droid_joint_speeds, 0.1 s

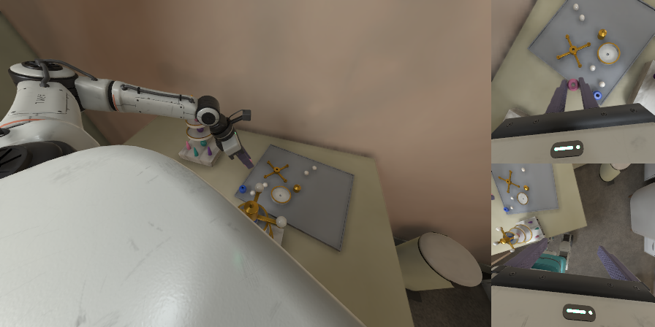R joints 157 38 -115 101 -37 102 -123, 325 -181 474, 0 0 -100, 0 -100 0, 128. L joints 96 86 -114 121 77 -48 7, 431 342 97, 38 -22 -90, -50 -87 0, 30. Torso joints 357. Base. Head 45 49. Camera 125 55 563, 47 46 -75, 70 -71 0

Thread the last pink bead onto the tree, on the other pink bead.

[0.00, 0.00, 0.00, 0.00, 0.00, 0.00, 0.00, 0.00, 0.24, 0.45, 0.39, 0.01, 0.32, -0.56, -0.10, 0.83, 0.000, 0.000, 0.000, 0.00, 0.00, 0.00]
